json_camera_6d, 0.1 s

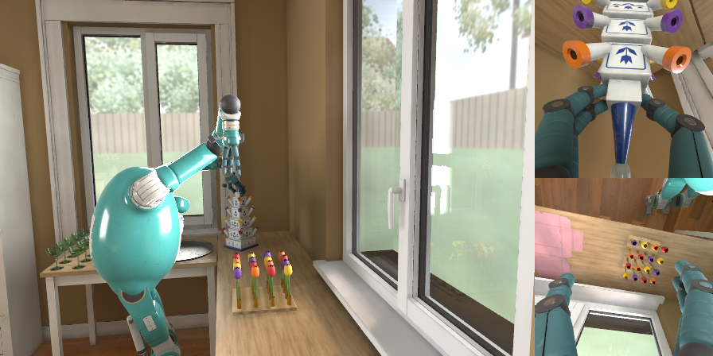R -126 -25 1248, 2 99 10, -36 -9 93, 126, tips 0 -75 146, 12 74 147, -12 74 147. L -177 95 2179, 37 79 48, -76 -4 65, 37, tips 0 27 145, 12 -27 146, -12 -27 146. Base. Camera 656, -2 -99 -10
{"right": {"position": [-0.126, -0.025, 1.248], "rotation": [-0.934, 0.057, -0.354, -0.357, -0.086, 0.930], "gripper": 0.126, "thumb": [0.000, -0.075, 0.146], "index": [0.012, 0.074, 0.147], "middle": [-0.012, 0.074, 0.147]}, "left": {"position": [-0.177, 0.095, 2.179], "rotation": [-0.536, 0.609, -0.585, -0.758, -0.041, 0.652], "gripper": 0.037, "thumb": [0.000, 0.027, 0.145], "index": [0.012, -0.027, 0.146], "middle": [-0.012, -0.027, 0.146]}, "base": [0.000, 0.000, 0.000]}

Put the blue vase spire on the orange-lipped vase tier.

{"right": {"position": [-0.126, -0.025, 1.248], "rotation": [-0.934, 0.057, -0.354, -0.357, -0.086, 0.930], "gripper": 0.126, "thumb": [0.000, -0.075, 0.146], "index": [0.012, 0.074, 0.147], "middle": [-0.012, 0.074, 0.147]}, "left": {"position": [-0.180, 0.088, 2.176], "rotation": [-0.534, 0.616, -0.580, -0.758, -0.044, 0.651], "gripper": 0.043, "thumb": [0.000, 0.030, 0.145], "index": [0.012, -0.031, 0.146], "middle": [-0.012, -0.031, 0.146]}, "base": [0.000, 0.000, 0.000]}
